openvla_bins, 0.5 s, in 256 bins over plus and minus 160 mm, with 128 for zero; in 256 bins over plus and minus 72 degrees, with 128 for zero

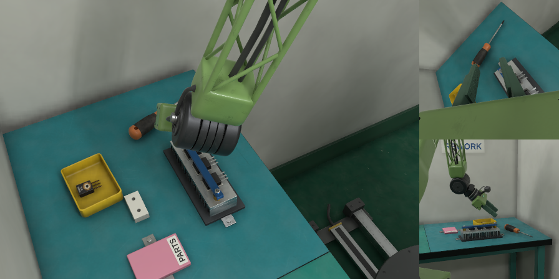R -68 -47 898, -26 -10 96, 96 10 27, 42. Base. Camera 769, -1 -65 -76

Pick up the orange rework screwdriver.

118 121 134 112 136 187 102 128 128 128
